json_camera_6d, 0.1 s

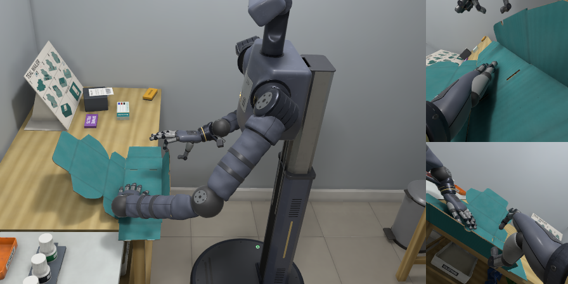R -161 54 1707, -60 75 26, -76 -44 -48, 84, tips 15 16 107, 16 78 108, 4 153 102, -18 147 95, -38 123 85. L -291 256 1627, -8 66 75, 0 75 -66, 30, tips 56 -104 74, 27 -143 97, 4 -154 101, -17 -144 98, -40 -123 85. Base. Camera 1880, 7 -84 -54
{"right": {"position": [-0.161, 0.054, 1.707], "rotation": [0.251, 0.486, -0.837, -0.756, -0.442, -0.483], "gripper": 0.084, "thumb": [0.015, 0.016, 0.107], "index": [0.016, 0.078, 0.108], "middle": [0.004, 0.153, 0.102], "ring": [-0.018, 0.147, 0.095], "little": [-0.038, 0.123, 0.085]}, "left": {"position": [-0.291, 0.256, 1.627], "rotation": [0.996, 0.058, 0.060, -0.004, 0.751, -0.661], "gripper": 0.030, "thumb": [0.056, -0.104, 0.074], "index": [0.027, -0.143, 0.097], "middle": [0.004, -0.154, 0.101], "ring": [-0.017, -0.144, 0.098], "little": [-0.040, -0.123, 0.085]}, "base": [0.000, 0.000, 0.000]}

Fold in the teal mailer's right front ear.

{"right": {"position": [-0.135, 0.027, 1.745], "rotation": [0.196, 0.412, -0.890, -0.770, -0.497, -0.400], "gripper": 0.084, "thumb": [0.015, 0.016, 0.107], "index": [0.016, 0.078, 0.108], "middle": [0.004, 0.153, 0.101], "ring": [-0.018, 0.148, 0.093], "little": [-0.038, 0.123, 0.085]}, "left": {"position": [-0.289, 0.269, 1.631], "rotation": [0.997, 0.052, 0.051, -0.001, 0.707, -0.707], "gripper": 0.015, "thumb": [0.056, -0.104, 0.074], "index": [0.028, -0.139, 0.102], "middle": [0.004, -0.137, 0.116], "ring": [-0.017, -0.142, 0.101], "little": [-0.040, -0.123, 0.085]}, "base": [0.000, 0.000, 0.000]}
